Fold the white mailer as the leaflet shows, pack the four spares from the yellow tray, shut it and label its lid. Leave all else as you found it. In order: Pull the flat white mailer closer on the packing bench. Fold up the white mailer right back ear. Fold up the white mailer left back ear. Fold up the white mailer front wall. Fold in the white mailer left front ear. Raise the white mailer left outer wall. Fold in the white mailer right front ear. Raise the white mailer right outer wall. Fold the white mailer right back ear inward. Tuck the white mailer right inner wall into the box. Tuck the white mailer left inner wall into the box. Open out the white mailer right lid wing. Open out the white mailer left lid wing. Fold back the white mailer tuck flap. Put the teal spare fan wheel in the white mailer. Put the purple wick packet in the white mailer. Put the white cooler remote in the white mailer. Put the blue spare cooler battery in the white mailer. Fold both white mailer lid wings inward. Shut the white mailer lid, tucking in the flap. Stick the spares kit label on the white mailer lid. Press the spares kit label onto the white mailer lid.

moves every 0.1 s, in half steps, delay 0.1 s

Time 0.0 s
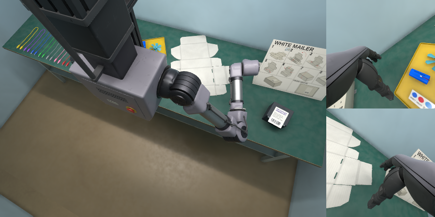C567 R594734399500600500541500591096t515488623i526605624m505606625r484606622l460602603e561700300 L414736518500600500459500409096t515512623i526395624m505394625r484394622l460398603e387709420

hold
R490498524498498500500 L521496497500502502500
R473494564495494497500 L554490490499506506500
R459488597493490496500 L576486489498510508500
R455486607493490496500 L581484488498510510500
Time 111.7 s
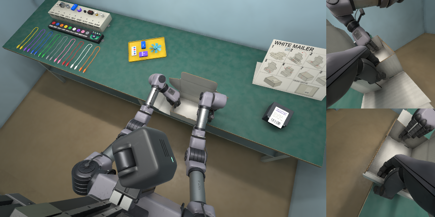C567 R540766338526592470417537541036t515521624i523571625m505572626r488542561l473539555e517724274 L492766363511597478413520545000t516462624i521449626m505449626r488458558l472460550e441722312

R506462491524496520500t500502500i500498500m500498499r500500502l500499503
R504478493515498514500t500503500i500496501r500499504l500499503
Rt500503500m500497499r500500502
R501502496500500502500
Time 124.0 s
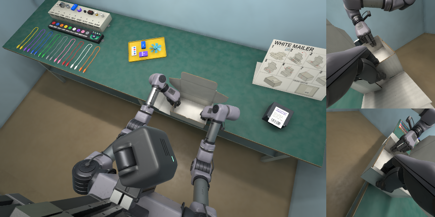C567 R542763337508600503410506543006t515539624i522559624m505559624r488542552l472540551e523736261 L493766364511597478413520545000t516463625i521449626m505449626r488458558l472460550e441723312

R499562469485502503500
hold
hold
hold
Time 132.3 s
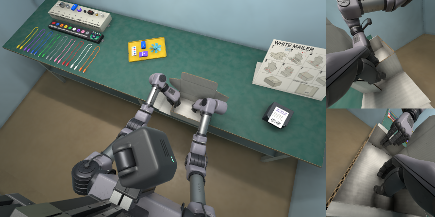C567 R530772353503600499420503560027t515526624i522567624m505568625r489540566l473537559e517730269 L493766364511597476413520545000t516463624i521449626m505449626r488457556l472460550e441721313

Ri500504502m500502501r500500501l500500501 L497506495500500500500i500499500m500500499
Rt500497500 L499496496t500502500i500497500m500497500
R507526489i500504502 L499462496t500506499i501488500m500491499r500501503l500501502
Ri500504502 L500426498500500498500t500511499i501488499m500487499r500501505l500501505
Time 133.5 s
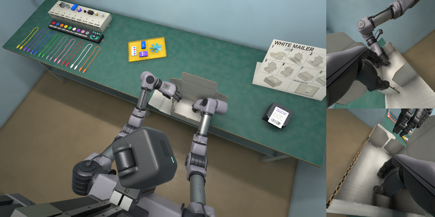C567 R531772352503600499420503560030t515524624i522568625m505570625r489540567l473537560e517730269 L492748369534594497414532539052t515488625i523421626m505421625r489460566l473462559e432730309

L496492516520484474500
L497498514520486476500
Ri501507502 L498522510515490481500
L499546506509492486500
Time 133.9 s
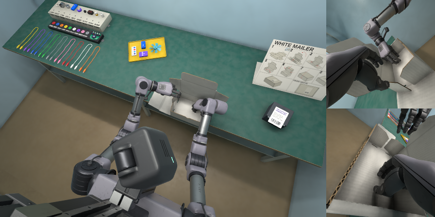C567 R531772352503600499420503560030t515524624i522568625m505570625r489540567l473537560e517730269 L492746373551585515417543535053t515487625i524420625m505419625r489460566l473463559e424736304

L505566497506496491500
Rm500500501 L509574488
L521550478500500500500
Ri501508502 L531522470
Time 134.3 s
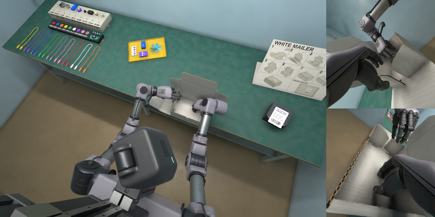C567 R531772352503600499420503560030t515524624i522569625m505570625r489540567l473537560e517730269 L493758374556580521419547535053t515487625i524420625m505419625r489460566l473463559e422740299

L538502468
L542502469
L545502475
L541500483
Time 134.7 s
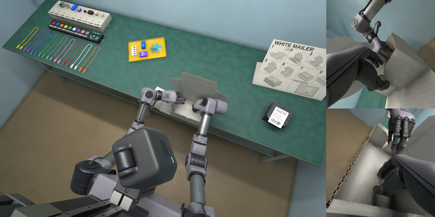C567 R531772352503600499420503560030t515524624i522568625m505570626r489540567l473537560e517730269 L501761368556581521419547535053t515487625i524420625m505419625r489460566l473463559e428742294

L501496496t500499500
Ri501509501 L461488508
Ri501508501m500499500 L453466510
L472440506
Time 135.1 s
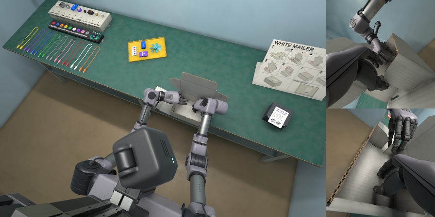C567 R531772352503600499420503560031t515524624i522569625m505570626r489540567l473537560e517730269 L502759367555581521419547535052t515487625i524420625m505419625r489460566l473463559e429742294

Ri501509502 L487426503
Ri501509502 L489428502
L494456501
L498482500
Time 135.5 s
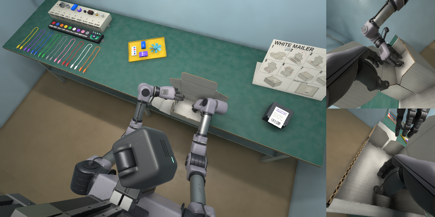C567 R531772352503600499420503560031t515524624i522569625m505570625r489540567l473537560e517730269 L498745369555581521419547535052t515487625i524420625m505419625r489460566l473463559e427741297

Rm500499500
Ri501509502
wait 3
Rm500498500 L500502498
hold
Ri501510502
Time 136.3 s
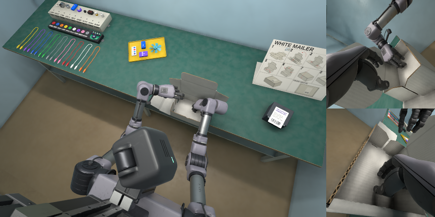C567 R531772352503600499420503560030t515524624i522569625m505570625r489540567l473537560e517730269 L497743369555581521419547535052t515487625i524420625m505419625r489460566l473463559e427740298

hold
Rm500500501
Rm500501500 L493502494491502502500
L484506490477504503500
L476510488466506505500
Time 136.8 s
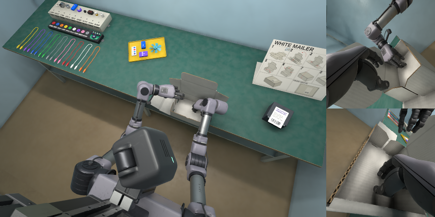C567 R531772352503600499420503560030t515524624i523570625m505568625r489540567l473537560e517730269 L497743368555581519419547534052t515487625i524420625m505419625r489460566l473463559e427740298

Rm500501500 L474510488462508506500
Ri501509503 L476520488464508506500
L481538492470506505500
L492558490481504504500
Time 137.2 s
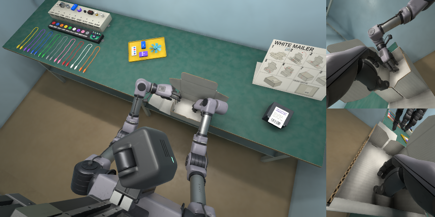C567 R531772352503600499420503560031t515524624i522570625m505569625r489540567l473537560e517730269 L492746365553585495418552525052t515487625i524420625m505419625r489460566l473463559e422737303

L504576491
L519568488498500500500
Ri501510501 L537536484
L546510478
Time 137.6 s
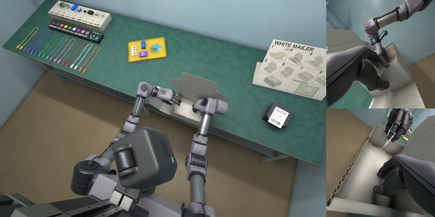C567 R531772352502600499420503560030t515524624i522569626m505569625r489540567l473537560e517730269 L493759363551585486418553522052t515487625i524420625m505419625r489460566l473463559e423738303

L548502470
L522500483
L481496510
L455478527
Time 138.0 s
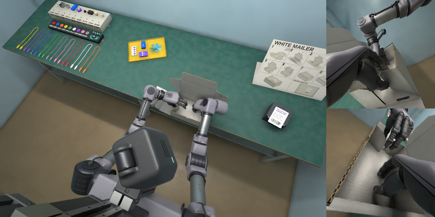C567 R531772352503600499420503560031t515524624i523570626m505569625r489540567l473537560e517730269 L502760359552585487418553522052t515487625i524420625m505419625r489460566l473463559e430739299

L460454522
L475436511
L481428504
Ri501509501 L485440503
